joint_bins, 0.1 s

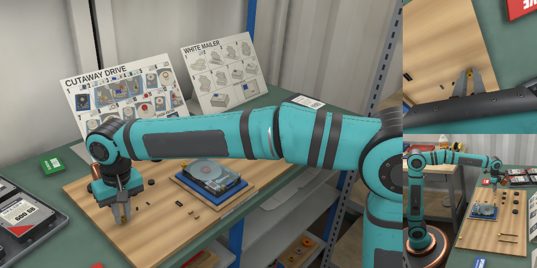R joints -14 6 100 0 74 35, 689 158 36, 0 0 -100, 35 94 0, 14. Base. Camera 170 556 647, 50 -71 -51, -81 -58 1

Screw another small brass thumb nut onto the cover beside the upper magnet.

131 125 129 129 130 106 22 128 128 128
